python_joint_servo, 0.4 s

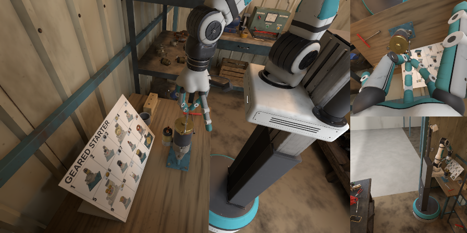R joints -39 5 129 0 46 14, 364 245 1144, 1 0 -100, 91 42 1, 6, tips 0 -10 146, 108 -35 134, 7 10 146, -6 8 146, -108 -35 133. Torso joints 832. Camera 325 665 1498, 14 -70 -70, -96 -27 8
arm.servo_j([-0.675, 0.084, 2.252, -0.002, 0.799, 0.238])
arm.gripper.move(0.006)
arm.move_thumb(0.000, -0.010, 0.146)
arm.move_index(0.108, -0.035, 0.134)
arm.move_middle(0.007, 0.010, 0.146)
arm.move_ring(-0.006, 0.008, 0.146)
arm.move_little(-0.108, -0.035, 0.133)
torso.move(0.832)

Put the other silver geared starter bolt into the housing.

arm.servo_j([-0.664, 0.119, 2.214, -0.006, 0.822, 0.230])
arm.gripper.move(0.000)
arm.move_thumb(0.000, 0.001, 0.139)
arm.move_middle(0.000, 0.001, 0.140)
arm.move_ring(0.000, 0.000, 0.140)
arm.move_little(-0.108, -0.035, 0.134)
